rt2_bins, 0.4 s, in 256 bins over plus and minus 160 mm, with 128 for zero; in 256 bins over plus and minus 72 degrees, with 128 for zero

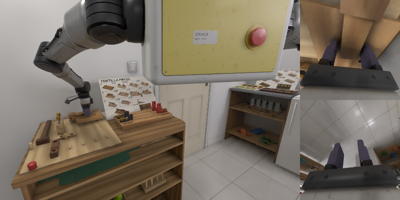R 390 -381 277, 1 0 -100, 100 -6 1, 35. L 574 486 58, 0 1 -100, 93 36 0, 56. Base. Camera -349 197 367, 95 -15 -26, -16 -99 -2

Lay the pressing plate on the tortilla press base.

0 128 128 128 128 128 128 160 128 128 128 128 128 128 213 128 128 128
